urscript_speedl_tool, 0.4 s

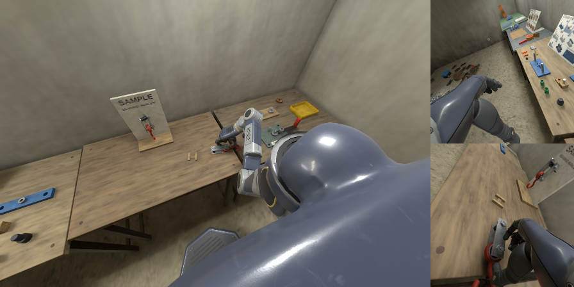R 61 660 488, 0 100 1, -100 0 2, 33, tips 15 12 114, 16 77 114, 7 43 74, -10 40 66, -21 39 59. L -569 293 -109, -21 97 15, 82 9 57, 96, tips 15 12 123, 21 -106 124, 4 -106 125, -13 -107 122, -28 -104 102. Base. Head -36 53. Camera 1524, 0 80 61, 100 0 0

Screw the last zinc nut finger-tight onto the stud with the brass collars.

speedl(in_tool([0.001, 0.000, -0.021, 0.00, 0.01, 0.02]), a=5) # right
rq_move(139) # right
set_thumb([0.000, 0.000, 0.000]) # right
set_index([-0.001, 0.021, 0.007]) # right
set_middle([0.000, 0.000, 0.000]) # right
set_ring([0.000, 0.000, 0.000]) # right
set_little([0.000, 0.000, 0.000]) # right
speedl(in_tool([0.000, 0.000, 0.000, 0.00, 0.00, 0.00]), a=5) # left
rq_move(0) # left
set_thumb([0.000, 0.000, 0.000]) # left
set_index([0.000, 0.000, 0.000]) # left
set_middle([0.000, 0.000, 0.000]) # left
set_ring([0.000, 0.000, 0.000]) # left
set_little([0.000, 0.000, 0.000]) # left
set_base([0.000, 0.000, 0.000])
set_head([0.00, 0.00])
